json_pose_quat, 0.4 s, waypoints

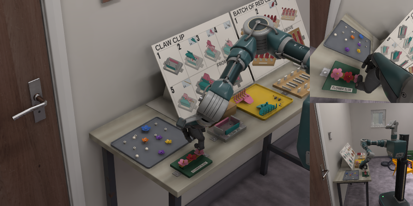R 469 19 50, -8 -4 -100, 90 -43 -6, 13, tips 17 26 106, 17 66 107, 6 43 73, -10 40 65, -21 39 58. Camera -207 1178 1056, 49 -69 -53, -82 -57 -2
{"arm": {"position": [0.469, 0.019, 0.050], "rotation": [0.005, -0.845, -0.533, 0.047], "gripper": 0.013, "thumb": [0.017, 0.026, 0.106], "index": [0.017, 0.066, 0.107], "middle": [0.006, 0.043, 0.073], "ring": [-0.010, 0.040, 0.065], "little": [-0.021, 0.039, 0.058]}}

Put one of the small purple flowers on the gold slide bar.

{"arm": {"position": [0.512, 0.036, 0.050], "rotation": [0.009, -0.691, -0.722, 0.033], "gripper": 0.012, "thumb": [0.017, 0.028, 0.106], "middle": [0.006, 0.044, 0.074], "ring": [-0.010, 0.040, 0.066], "little": [-0.021, 0.039, 0.060]}}
